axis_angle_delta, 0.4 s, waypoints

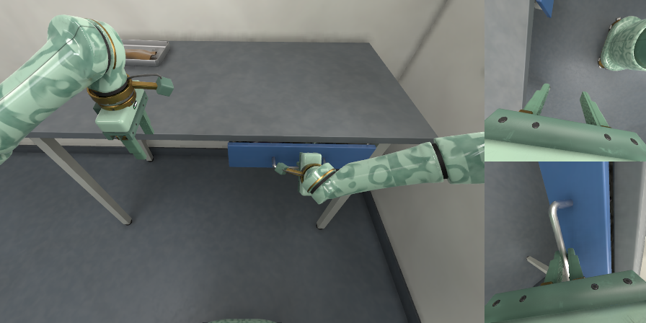R 565 -184 771, 72 -2 -69, 69 -1 72, 12. L 491 217 970, 8 0 -100, -100 1 -8, 60. Base. Head 0 52. Camera 158 0 1325, 62 0 -79, 0 -100 0

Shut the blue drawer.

right position: 0.9 0.1 0.1; rotation: -0.04 -0.15 -0.99 0.4; gripper: 0.0
left position: 0.0 0.0 0.0; rotation: 0.88 -0.47 0.08 0.3
base: 0.0 0.0 0.0
head: 0.1 0.0
